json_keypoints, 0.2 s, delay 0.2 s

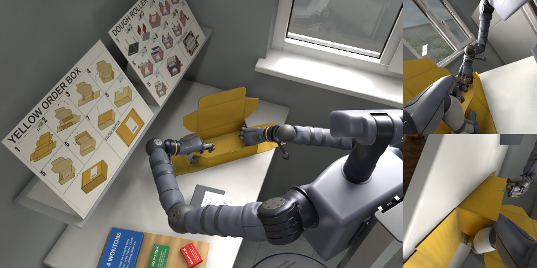R 573 -54 25, 80 -24 -55, 17 97 -18, 0, tips 13 39 124, 20 52 126, 5 51 123, -13 47 122, -27 49 109. L 541 175 57, -9 -49 -86, 16 85 -50, 31, tips 16 -15 107, 16 -78 108, 6 -44 74, -10 -40 66, -21 -39 60. Base. Camera -261 660 1286, 56 -33 -76, -51 -86 0
{"right": {"points": [476.8, -24.6, 90.3, 571.3, -63.3, 26.4, 574.6, -43.9, 22.7], "thumb": [13.3, 39.1, 123.9], "index": [20.2, 52.3, 126.2], "middle": [4.6, 50.6, 123.2], "ring": [-13.0, 46.7, 121.8], "little": [-27.2, 48.8, 109.5]}, "left": {"points": [552.1, 233.9, 160.9, 545.2, 196.0, 44.5, 536.8, 153.0, 69.9], "thumb": [16.0, -15.4, 107.1], "index": [16.1, -78.4, 107.7], "middle": [6.0, -43.5, 74.1], "ring": [-10.0, -40.1, 66.1], "little": [-21.1, -39.3, 59.7]}, "base": [0.0, 0.0, 0.000]}

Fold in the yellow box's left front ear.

{"right": {"points": [476.6, -27.3, 67.2, 573.3, -67.1, 7.5, 576.7, -47.8, 3.6], "thumb": [19.2, 72.9, 106.4], "index": [19.2, 30.4, 116.3], "middle": [4.3, 46.1, 121.0], "ring": [-11.7, 42.4, 119.5], "little": [-27.1, 48.7, 109.5]}, "left": {"points": [568.5, 181.7, 158.6, 561.2, 144.3, 42.0, 552.9, 101.4, 67.3], "thumb": [15.4, -14.7, 106.9], "index": [16.1, -78.6, 107.7], "middle": [6.0, -43.5, 74.2], "little": [-20.8, -39.3, 59.8]}, "base": [0.1, 0.0, 0.000]}
